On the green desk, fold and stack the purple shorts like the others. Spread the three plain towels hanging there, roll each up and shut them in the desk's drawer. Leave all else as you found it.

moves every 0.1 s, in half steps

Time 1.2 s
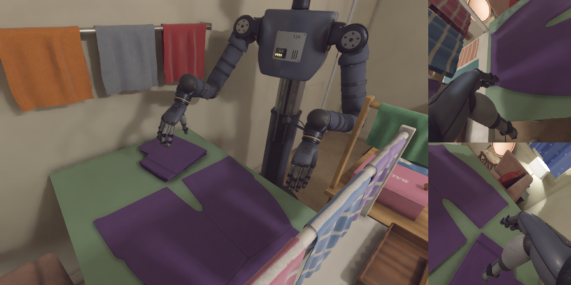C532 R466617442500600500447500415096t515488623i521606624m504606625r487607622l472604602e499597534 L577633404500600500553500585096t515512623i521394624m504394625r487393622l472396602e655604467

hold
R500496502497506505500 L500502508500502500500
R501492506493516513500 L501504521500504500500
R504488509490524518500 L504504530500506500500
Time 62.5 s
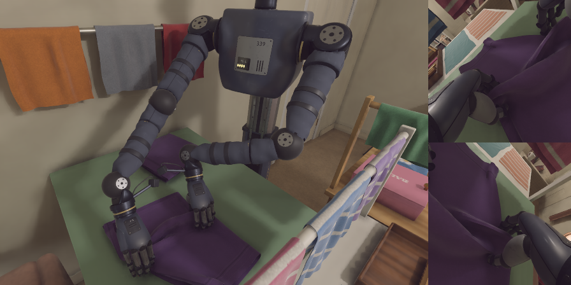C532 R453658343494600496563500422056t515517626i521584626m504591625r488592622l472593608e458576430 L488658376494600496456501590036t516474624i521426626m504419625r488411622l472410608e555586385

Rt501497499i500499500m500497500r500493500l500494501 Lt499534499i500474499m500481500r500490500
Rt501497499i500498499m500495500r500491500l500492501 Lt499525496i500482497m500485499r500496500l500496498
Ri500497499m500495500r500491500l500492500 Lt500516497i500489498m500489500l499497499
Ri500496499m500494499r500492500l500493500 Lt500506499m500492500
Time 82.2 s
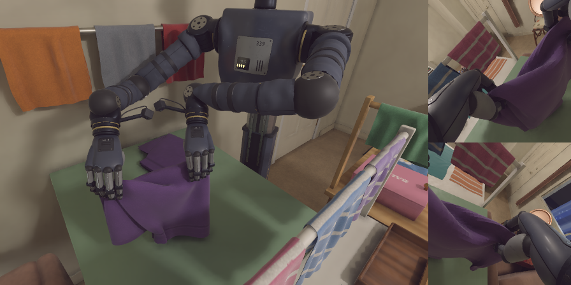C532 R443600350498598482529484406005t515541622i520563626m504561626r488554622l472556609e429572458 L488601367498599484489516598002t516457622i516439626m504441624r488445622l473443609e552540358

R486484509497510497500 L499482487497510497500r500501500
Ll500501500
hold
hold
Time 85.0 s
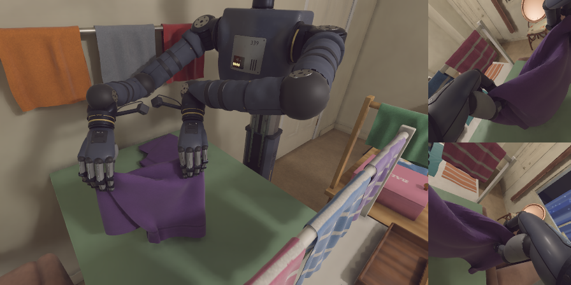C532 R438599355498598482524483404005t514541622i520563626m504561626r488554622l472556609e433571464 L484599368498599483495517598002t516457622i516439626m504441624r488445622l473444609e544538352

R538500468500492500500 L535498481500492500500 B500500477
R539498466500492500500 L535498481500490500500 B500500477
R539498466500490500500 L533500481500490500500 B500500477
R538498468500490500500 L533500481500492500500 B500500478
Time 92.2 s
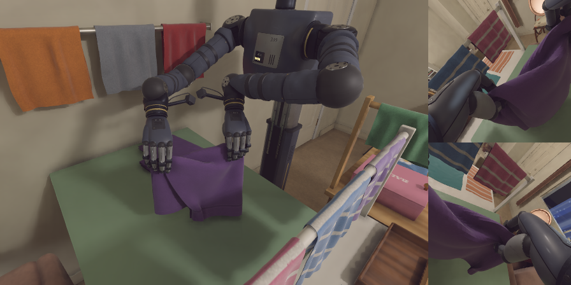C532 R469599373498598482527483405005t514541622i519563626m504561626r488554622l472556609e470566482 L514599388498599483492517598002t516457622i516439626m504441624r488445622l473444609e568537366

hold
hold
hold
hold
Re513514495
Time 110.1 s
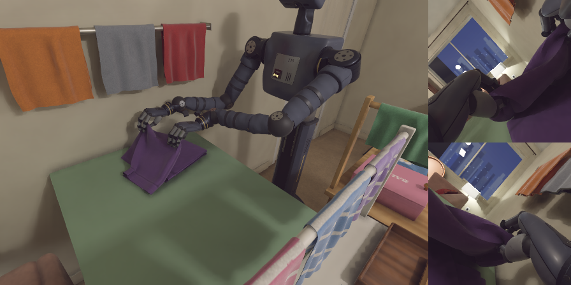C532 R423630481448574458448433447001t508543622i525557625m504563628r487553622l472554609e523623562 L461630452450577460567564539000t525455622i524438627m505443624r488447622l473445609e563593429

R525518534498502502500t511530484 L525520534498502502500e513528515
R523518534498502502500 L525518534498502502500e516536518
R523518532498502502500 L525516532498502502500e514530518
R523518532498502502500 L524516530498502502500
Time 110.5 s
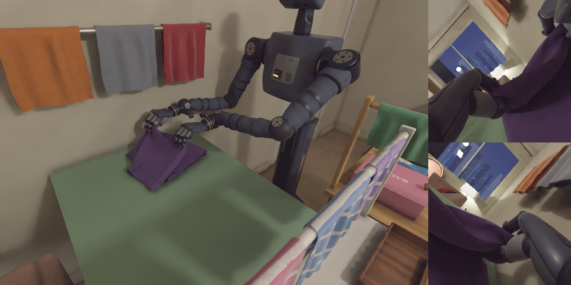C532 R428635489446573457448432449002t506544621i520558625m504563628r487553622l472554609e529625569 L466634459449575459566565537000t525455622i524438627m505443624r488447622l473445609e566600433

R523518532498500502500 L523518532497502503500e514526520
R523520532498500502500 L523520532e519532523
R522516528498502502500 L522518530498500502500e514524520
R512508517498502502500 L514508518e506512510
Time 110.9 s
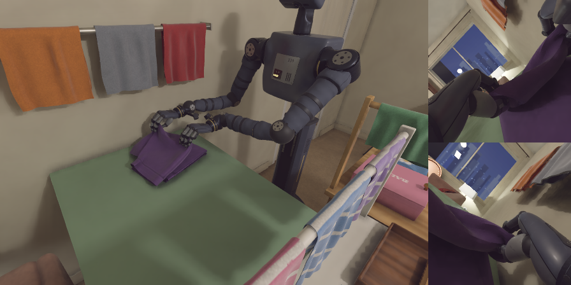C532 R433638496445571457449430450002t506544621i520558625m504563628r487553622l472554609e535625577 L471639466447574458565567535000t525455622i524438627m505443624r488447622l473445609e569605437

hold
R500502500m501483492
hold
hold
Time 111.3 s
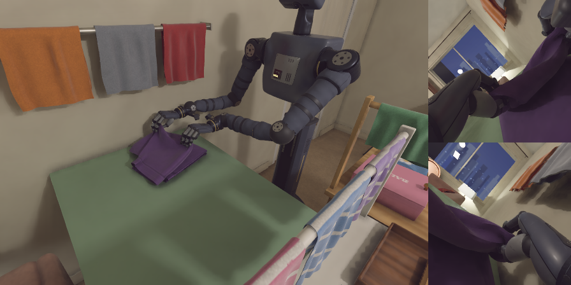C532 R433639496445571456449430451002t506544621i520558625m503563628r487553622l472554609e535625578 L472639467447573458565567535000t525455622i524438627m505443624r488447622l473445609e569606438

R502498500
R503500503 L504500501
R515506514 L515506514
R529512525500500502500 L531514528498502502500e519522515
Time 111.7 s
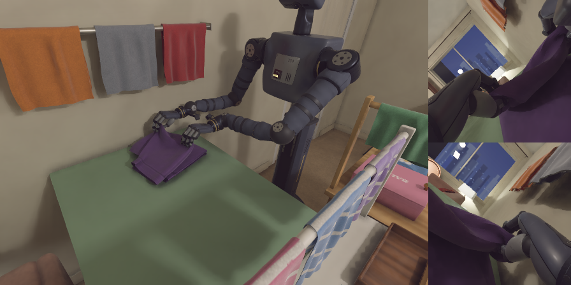C532 R435640497445571456448430451002t506544621i520558625m503563628r487553622l472554609e537625579 L473640468447573458565567535000t525455622i524438627m505443624r488447622l473445609e570606438

R534514530 L534516532e528532521
R531516528498500502500 L531518528498500502500
R524518522496500501500 L526518522
R518520519495500503500 L520518519497500503500e516518518
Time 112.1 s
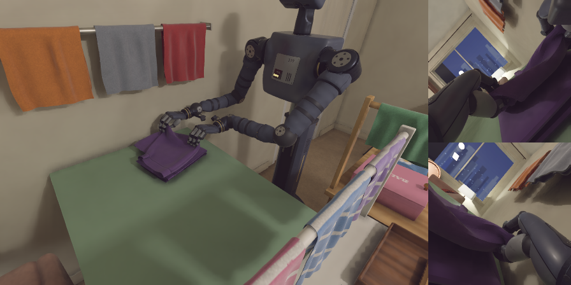C532 R442643503444569455449428452002t506544621i520558625m503563628r487553622l472554609e542623587 L480643474446572457565569533000t525455622i524438627m505443624r488447622l473445609e575612442

R515520516 L515518516497500503500e519522523
R513516513498500502500 L513516513497500503500e516518520
R508510508498498502500 L508510508498500502500e508510512
hold
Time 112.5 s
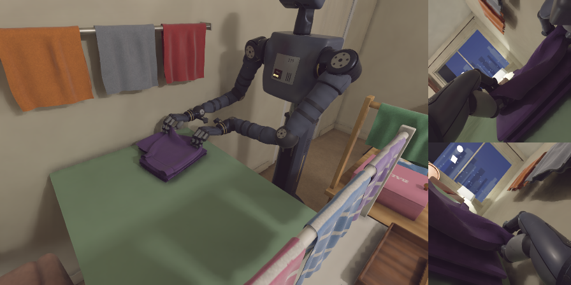C532 R444647506443567453451426454002t506544621i520558625m503563628r487553622l472554609e542621592 L482647476444570455563571532000t525454622i524438627m505443624r488447622l473445609e578615446

R500502500500500500500
hold
hold
R500498500t513528486i499481492 Lt495474486i496525490m500507497
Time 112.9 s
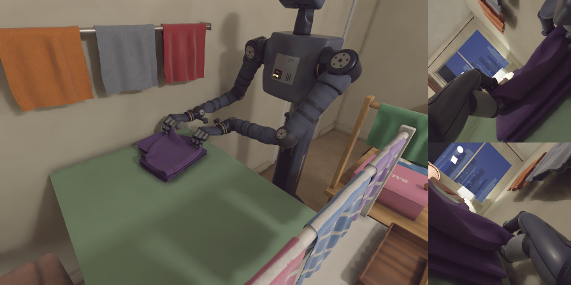C532 R444647506442567453451426454002t506544621i520558625m503563628r487553622l472554609e542621592 L482647476444570455563571532000t525454622i524438627m505443624r488447622l473445609e578615446

R500498500t511515495i500489496m501489495r501502499l500503500 Lt493487494i496517494m500503499r500497500l500497500
R500498500502500498500t510497501i501499499m501495497r501506499l500507500 L500498500500500498500t490504501i495507498m499499501r500494500l500494500
R500498500t509490503i502502500m501497497r501507499 L500498500502500498500t489511502i493502499m499497501r500493500l500494500
Rt509486503i500505500m500501498r500510500l500507500 L500498500t492515502i497498499m500493501r500492500l500493500
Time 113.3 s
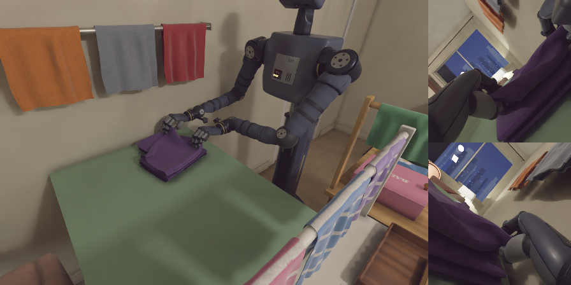C532 R444647506443568454451427453008t511537623i521560625m504561626r488558621l472560609e542621592 L482647476445571456564570532006t518461624i522440626m504441625r488441622l473440609e578615446

R500496498t506491501m500502499r500505500l500505500 L502498500t494510501i498499498m500496500r500497500l500496500
R502496498502500498500t504489500i500508500m500506500r500506500l500508500 L502496500500500498500t496513500i499493499m500494500r500493500l500492500
Rt503493500i500503500m500503500r500502500l500505500 L500496498502500498500t499506500i500496500m500498500r500497500l500496500
R500498500t501490499i500505500m500507500r500506500l500507500 Lt501508500i501493501m500494500r500493500l500493500
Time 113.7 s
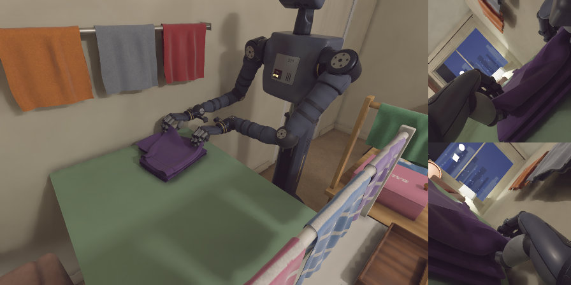C532 R444646506443569455450428452027t517524624i521567625m504565625r488566621l472568609e543622591 L482646476445572456564569533027t513476624i520435625m504434625r488434622l473432609e578615445

R500498500t498498500 L500498500500500498500t502501500m500496500
R500498500502500498500t497498500i500506500m500507500r500507500l500507500 L500498500500500498500t502503500i500493500m500493500r500493500l500493500
R500498500t498499500i500505500m500505500r500506500l500506500 Lt501500500i500496500m500496500r500496500l500496500
Rt499497500i500506500m500506500r500506500l500506500 L502498500502500500500t500504500i500494500m500494500r500494500l500494500
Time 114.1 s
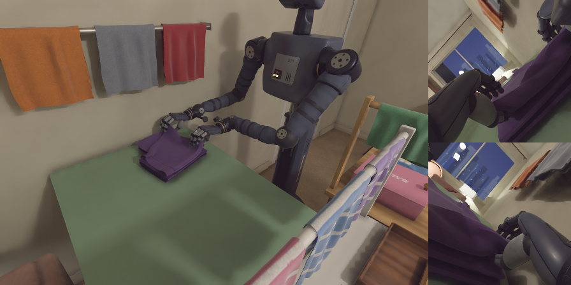C532 R444646506444570456450429451037t515520624i521573626m504573625r488573621l472575609e543622590 L482646476446572457565568533036t515479624i521428626m504428625r488427622l472425609e578615445

R500498500500500498500m500503500 L502498500502500498500t500503500i500497500m500497500r500497500l500497500
R502498500t500495500i500505500m500505500r500505500l501505500 L500498500t500507500i500494500m500494500r500494500l500494500
Rt500497500m500503500r500503500l501503500 L500498500t500503500i500498500m500498500r500498500l500498500
R500498500502500498500t500494500i500506500m500506500r500506500l500506500 L500498500502500500500t500507500i500493500m500494500r500493500l500494500
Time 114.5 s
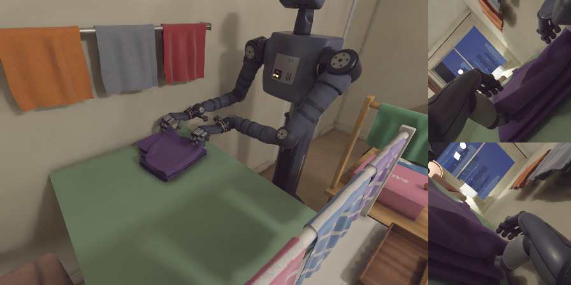C532 R444646506445570456449429451048t515516624i521578626m504578625r488579621l473581609e543622590 L482646477447573457565568534047t515484624i521422626m504422626r488422622l472420610e578615445

R500496500t500497500i500503500m500503500r500503500l500503500 L500498500502500498500t500503500i500497500m500497500r500497500l500497500
Rt500493500i500506500m500506500r500507500l501503500 L502498500t500508500i500493500m500493500r500493499l500494500
R502498502t500497500i500503500m500503500r500503500l500502500 L502498500t500505500i500498500m500497500r500498499l500498500
R502498502502500498500t500493500i500507500m500507500r500507500l500504500 L500498500500500498500t501511500i500493500m500493500r500493500l500493499
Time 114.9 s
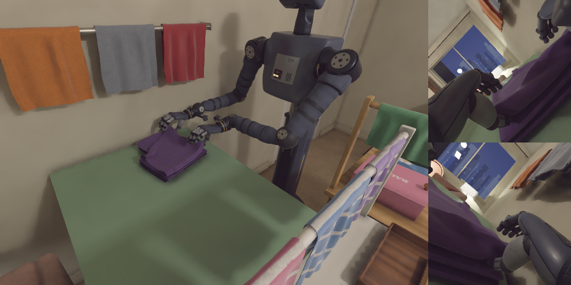C532 R444645506445571456449430450059t515510624i521584626m504584625r488585621l473586609e544622590 L483645477447574458566567535057t515488625i521416626m504416626r488416621l472414610e578615445

Rt500496500i500503500m500503500r500502500l500504500 L502500502502500498500t501509500i500497500m500497500r500497500l500497500
R505498505505500497500t500494500i500504500m500504500r500504500l500504499 L507500506505500497500t501512499i500495500m500495500r500495500l500496499
R512498511507500495500t500495500 L514500511507500495500t501511499
R521498517507500495500 L521500517507500495500t500511499m500498500
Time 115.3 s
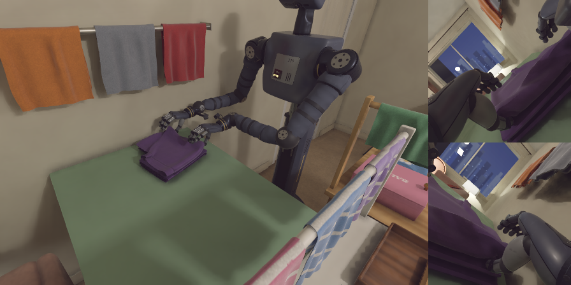C532 R446645508447574459447433448069t515504624i521589626m504589625r488589621l473589609e546623589 L484644478449576461567564537069t515495624i521411626m504411626r487411621l472409609e579616445

R526498522505500495500m500501500r500501500l499503499 L526500522508500494500t500509499r500499500l500499500
R524496520506500493500l499504499 L524498522508500494500t500499500
R519494517508500494500 L521496517508500494500t500495501
R515492507512500492500e520508484 L516492510510500492500t500494501
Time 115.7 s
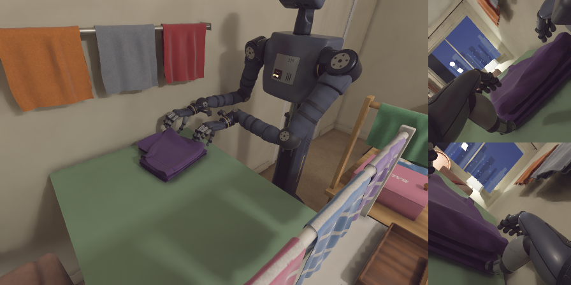C532 R451644512450578463444438445071t515503624i521589626m504589625r488590621l472591609e551623591 L489644483452581465570559540074t515500624i521411626m504411626r487410621l472409609e581618446

R512488501515500489500 L512488503515500489500
R513478495515500487500 L513478495515500487500e500496484
R514470493517500488500 L514470491515500489500e492488473
R515462489517500488500 L515462489517500489500e494488472
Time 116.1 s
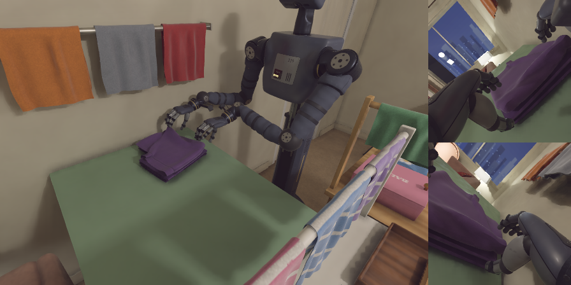C532 R454640512458586473439451438071t515503624i521589626m504589625r488590621l472592608e552626585 L493640483460588475575547546071t515497625i521411626m504411626r487410621l472409609e581617443

R516458485517500488500 L516458485517500488500e499492477
R519454480515500487500t500501500 L519454482515500487500e501494480
R517454481515500489500 L517454479513500489500
R511470488510500494500 L509470488508500492500
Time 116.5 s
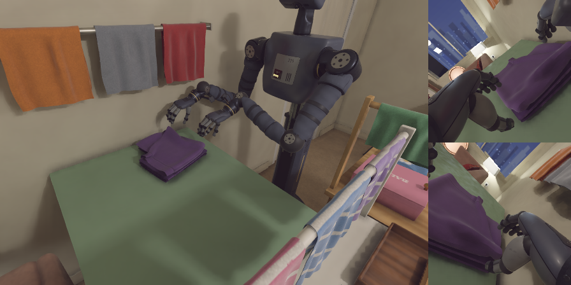C532 R458631509466593484435464433071t515504624i521589626m504590625r488590621l472592608e546627579 L497630479468594486579535551071t515497625i521411626m504411626r487410621l472409609e581615438

hold
hold
hold
hold
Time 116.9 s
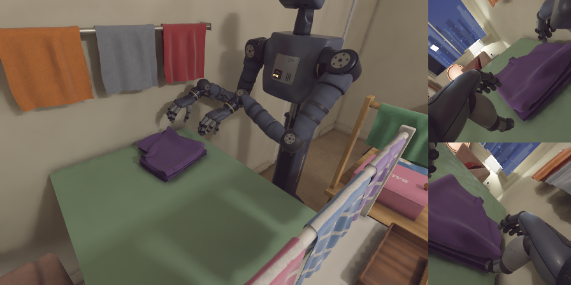C532 R459629508467593485435466432071t515504624i521589626m504590625r488590621l472592608e545627578 L497629479470594487579533552071t515497625i521411626m504411626r487410621l472409609e581615438

hold
L500502498
hold
hold
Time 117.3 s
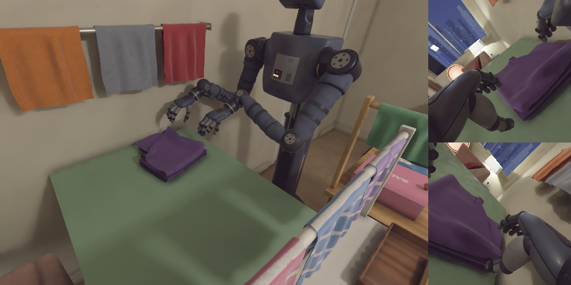C532 R459629508467593485435466432070t515504624i521589626m504590625r488590621l472592608e545627578 L497629479470594487579533552071t515497625i521411626m504411626r487410621l472409609e581615437

L500500498
hold
hold
Lt504497500i500496499m500499500
Lt531480499i501482496m500490500r500496500l500498499
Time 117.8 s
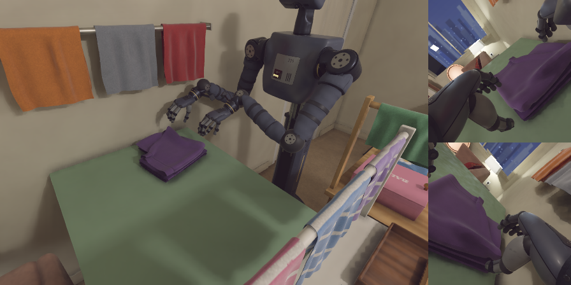C532 R459629508467593485435466432070t515504624i521589626m504590625r488590621l472592608e545627578 L497629478470594487579533552071t516496625i521410626m504410626r487410621l472409609e581615437

Lt553454487i503467489m500472499r499485498l498495498
Lt550433468i504458478m501451487r497469493l493481490
Lt516425455i504469480m501451478r496454479l490473483
Lt488442462i502483486m501467479r496464479l490474479
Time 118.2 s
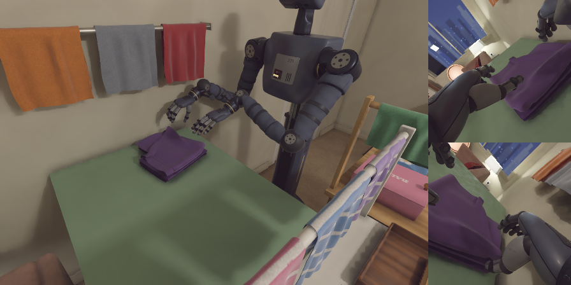C532 R459629508467593485435466432070t515504624i521589626m504590625r488590621l472592608e545627578 L497629478470594487579533552050t576429596i525366606m504361615r485376614l466393601e581615437

Lt481467477i501492492m500487489r498480485
Lt489488491i501495494m500495495r499493493
Lt494496499
Rt505502501i500504499m500501500 L500500500
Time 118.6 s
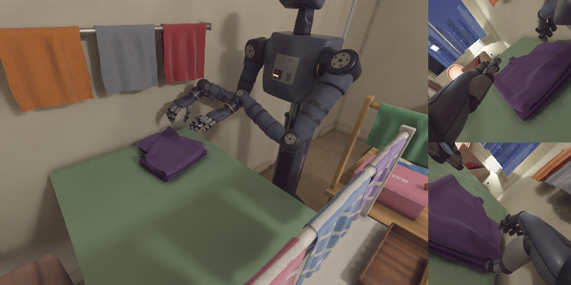C532 R459629508467593485435466432070t515504624i521589626m504590625r488590621l472592608e545627578 L497629478470594487579533552030t558397574i527357597m504346602r483356598l461380589e581615437

Rt531520499i501518496m500511501r500504500l500501500
Rt553545487i503534488m500532498r499514499l498505498
Rt550567468i504540480m500545490r497535491l493518490
Rt517575455i504531480m501544481r496541484l490524485
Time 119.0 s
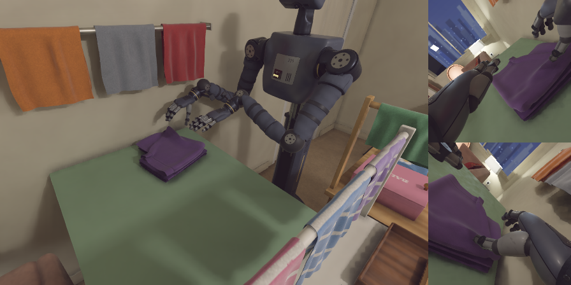C532 R459629508467593485435466432062t569545613i524623614m504621623r486608620l470598606e545627578 L497629478470594487579533552030t556396575i527357597m504346602r482355597l461380589e581615437

Rt488559461i502517486m501531480r497531483l490527477
Rt481533478i501509491r498515489l494515485
Rt488511493i501506494m500507493r499509492
Rt494503500r499506495l499502497
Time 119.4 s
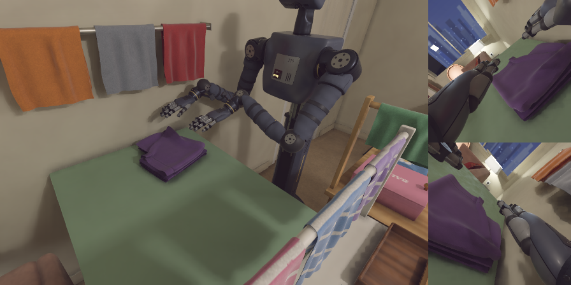C532 R459629508467593485435466432029t559603574i526642598m504652603r483640602l461620588e545627578 L497629478470594487579533552030t556396575i527357597m504346602r482355597l461380589e581615437

R493516503496500501500t497501500r499505495 L490516506497502503500
R482544506487502503500t498501500 L472544514492506508500
R475562509483504504500 L463564518489508512500
R477566509481504504500 L465566519489508514500e497502514
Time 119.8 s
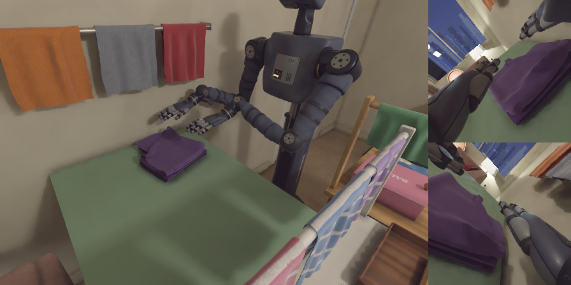C532 R455637509465591478435459436030t556604575i527644597m504653602r482645597l460621588e549627580 L492638481464592483579539547030t556396575i527357597m505346602r482355597l461380589e581616440

R482564508480504506500 L472562514486508515500
R488558506482504506500t501500500 L481558510486510515500
R495556505487504503500 L492554506491508510500
R500552502493502503500t499500500 L500552502497504505500
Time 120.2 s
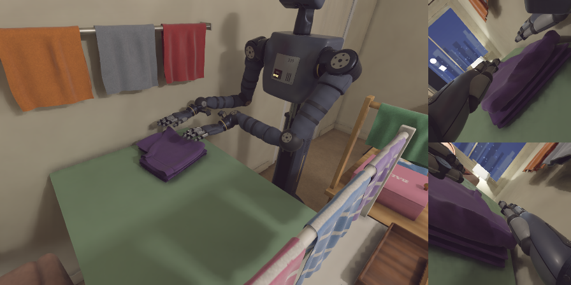C532 R452651510461586468434449444030t557603574i527644597m504653602r482645597l460621588e553626583 L487651483454586478577551538030t556396575i527357597m504346602r482355597l461380589e582617442

R500550500t497501500 L500550500
R500548500 L500548500500500500500e500504510
R500544500t499501500 L500544500e498502510
R500536500t501500500 L500536500
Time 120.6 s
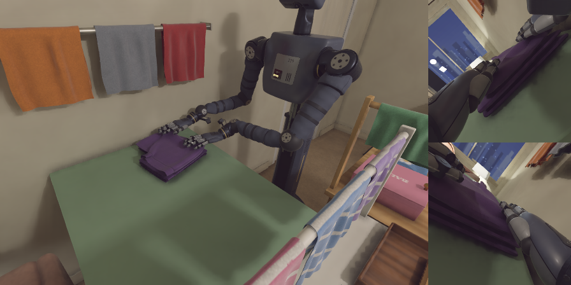C532 R452661510460586467435448445029t554604575i527644597m504653602r482645597l460621588e552626584 L487662483454586477577552537030t556396575i527357597m504346602r482355597l461380589e583618444

R500528500 L502528500
R500522500t499500500 L500522500
R500518500t500499500 L500518500
R500514500t501499500 L500512498l499497496
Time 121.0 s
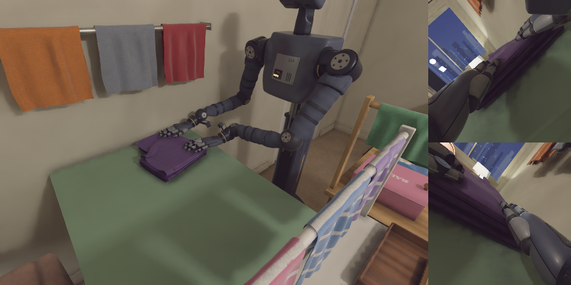C532 R452666510460585467435448445029t554605573i527644597m504653602r482645597l460621588e550625585 L487666483453585477577552537030t555396574i527357596m504346602r482355597l461379588e583619446

R500512500t502499501 L500510498m500501500l499497495
Ll499497495
Ri500499501 Li500500501l499497495
Rt500499502 Ll499498496
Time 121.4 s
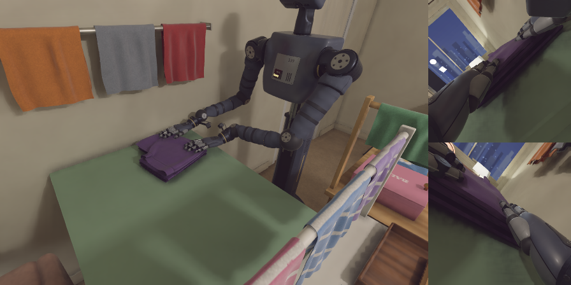C532 R452667510460585466435448445029t556604573i527644597m504653602r482645597l460621588e550625586 L487667483453585477577552537029t555396574i527356596m504347601r482355597l460377586e583619447

L498506498m500500501l499499496
Rt501498502 Ll499499496
R500506500t502498502i499500500 Lr500500501l499499495
Rt500499502 Ll500500501
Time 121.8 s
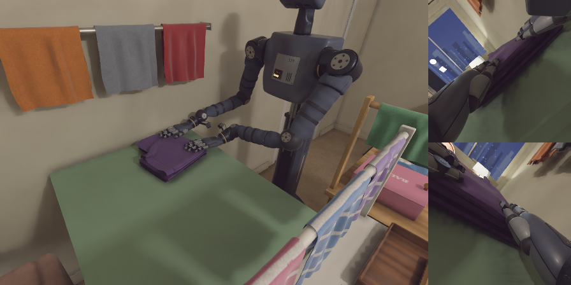C532 R452667510460585466435448445029t556604574i527643597m504653602r482645597l460621588e550625585 L487667483453585477577552537030t556396574i527356596m504346601r482355597l460376582e583619447

Li499501502l500499500
Lm500501501l501502504
Rt501499501 Li500501501r500500499
R500494500 L498494498i500502501
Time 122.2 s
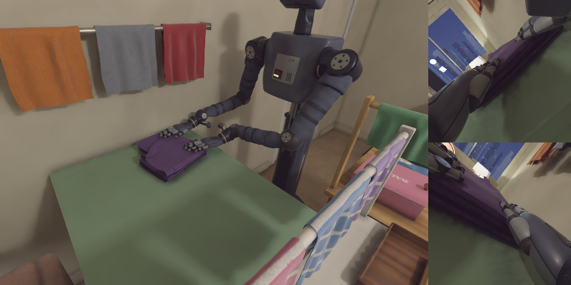C532 R452667510460585466435448445029t556604574i526644597m504653602r482645597l460621588e550625585 L487667483453585477577552537029t556396574i526357597m504347602r482355597l460377584e583619447

R500466500 L500468498i500501500r500501500
R500446500 L500448498i500501500r500501501e494492480
R500444500t499500500i501500500 L500444498i500501500e492488482
R499456496t499501499e507504485 L503452495500500498500i500497495e496492483
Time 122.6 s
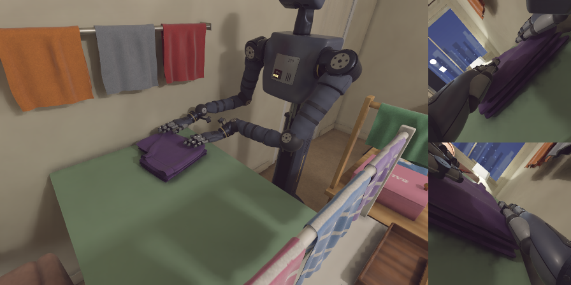C532 R452657510460586467435448445030t557603576i526643597m504653602r482645597l460621588e552626584 L487658483453586478577552537027t556396574i526361603m504347602r482356597l460377585e583618443

R496468489500498500500t499501499e497506485 L509464488501500494500
R493476478500496498500 L520472474504500493500
R490482465500496498500 L535476457504500491500
R487482450500496500500 L545478445504500491500i501497496
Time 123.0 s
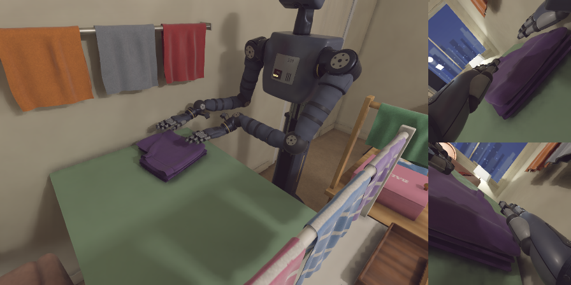C532 R451652505462586466435449443029t556604575i527643597m504653602r482645597l460621587e550627580 L492651478458589480580546538028t556396574i526360601m504347602r483356598l460377585e586617436

R485484441500496500500 L554480436504500491500e544490434
R484486437500496500500 L557484431504500491500e547484429
R483490432500494500500 L557484429504500491500e553482430
R480492434 L556484433504500491500e554480436
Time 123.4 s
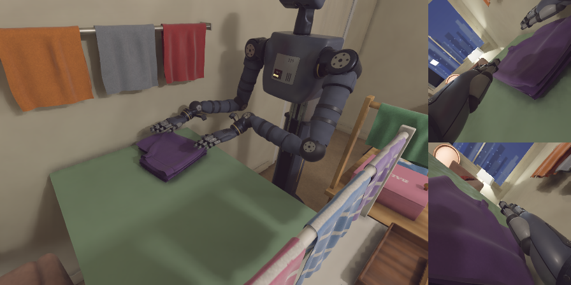C532 R447649491463586465437449441029t556604575i527643597m504653602r482645597l460621587e543629569 L504647463465592483583539540028t556396574i527360601m504347602r483356598l460377585e597614420

R482494436502496500500e463498457 L549484439504498491500e549478446
R482500434500494500500e454492469 L541484446504498491500e541476454
R478508433500496500500e455492463 L533482452504500493500
R477518431500496500500e453488463 L529482455504500493500
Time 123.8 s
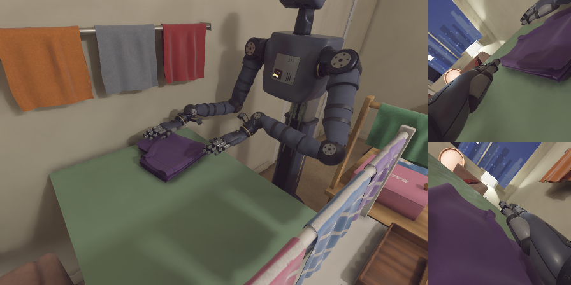C532 R442649476465587465439450438029t556604575i527643597m504653602r482645597l460621587e534628559 L514643450470594486585533541028t556396574i527360601m504347602r482356598l460377585e607609409

R478526427500496500500e454484459 L524484456504500493500
R478532435500496500500e461486456 L520486457504500493500
R484534451498496500500 L518488465504500493500
R491534469498496500500 L516486473501500494500
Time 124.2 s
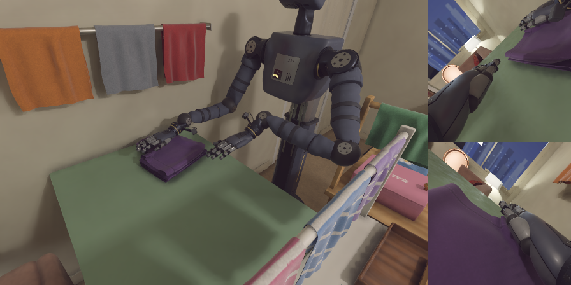C532 R438656462466587463441450436029t556604575i527643597m504653602r482645597l460621587e525625551 L519640441476596489587527542028t556396574i527360601m504347602r482356598l460377585e613604402

R496534489 L515488479501500494500
R500536500 L512490484
R502536502 L509490486503500497500
R500532502 L509492488503500495500
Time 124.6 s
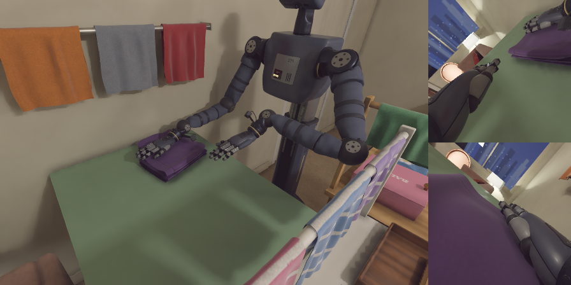C532 R437664461467587463442450436029t556604575i527643597m504653602r482645597l460621587e523624550 L522638437479597490587523542028t556396574i527360601m504347602r482356598l460377585e616600399

R500524500 L506494491
R500516500 L503496495500500498500
L502498498500500498500
hold
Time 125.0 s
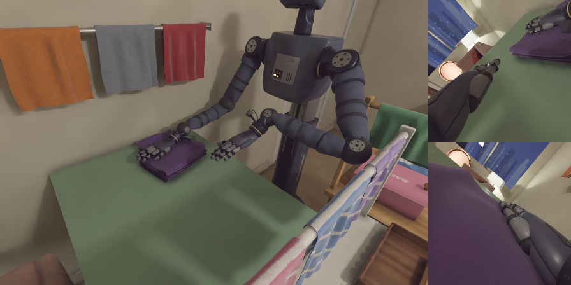C532 R437666461467587463442450436029t556604574i527643597m504653602r482645597l460621587e522623550 L524637436481598491588521542028t556396574i527360601m504347602r482356598l460377585e616599398

L496502499
hold
R500510500500500502500
Rt499500500
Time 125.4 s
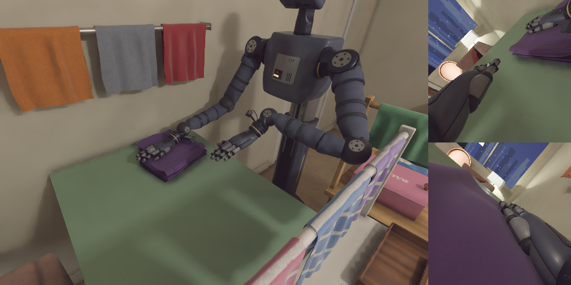C532 R437666461467587463442450436029t556604574i527643597m504653602r482645597l460621587e522623550 L523637436481598491588521543028t556396574i527360601m504347602r482356598l460377585e616599398

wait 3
Rt501500500
hold
Rt501500500
hold
Rt501500500 L496502499
Rt499500500
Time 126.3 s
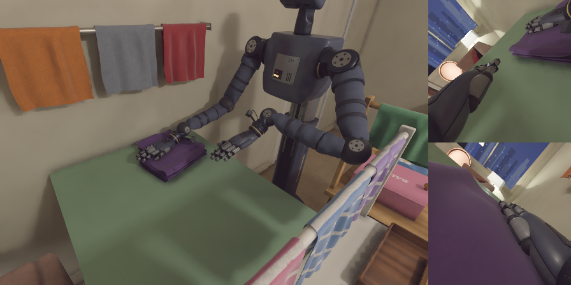C532 R437666461466587463442450436030t557604574i527643597m504653602r482645597l460622587e522623550 L523637436481598491588521543028t556396574i527360601m504347602r482356598l460377585e616599398

R502508500t499500500 L498500500
R502488500t497501500l500500499
R500464500t500501500
R500448500t499500500
